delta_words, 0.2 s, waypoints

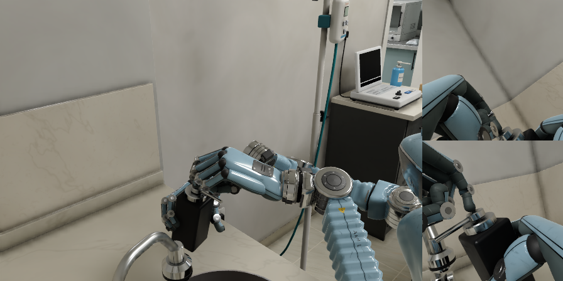R -44 469 650, 0 57 -82, -97 -18 -13, 80, tips 14 38 128, 23 133 126, 6 137 127, -13 142 122, -27 135 107. L -30 368 640, -67 71 21, 71 70 -9, 0, tips 23 -81 82, 18 -93 128, 7 -69 82, -9 -63 72, -21 -60 63. Camera 1543, -1 39 92, 100 3 0

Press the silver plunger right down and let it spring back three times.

R right 2 up 11 tipleft 1 close 15t503519501i501483501m500492499r501494501l500500500 L right 2 up 15 near 2 tipright 1t500500500i502510499m500500500r500500500l500500500
